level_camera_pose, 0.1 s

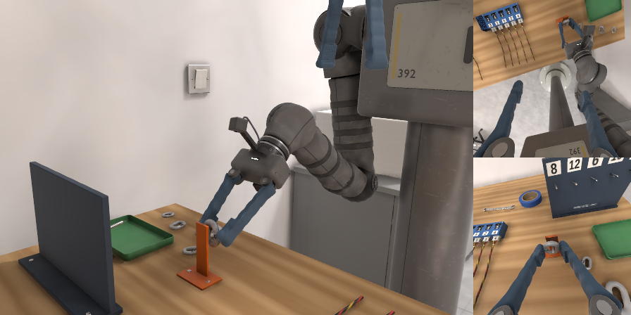R -31 269 602, -54 62 -57, -72 1 69, 32. L 175 -4 635, 0 100 0, -30 0 95, 124. Camera 342, 0 23 97, 100 -1 0
R492567401446562443428501569032 L544499409500600500470500595124

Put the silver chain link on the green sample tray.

R494566403446562443428501569028
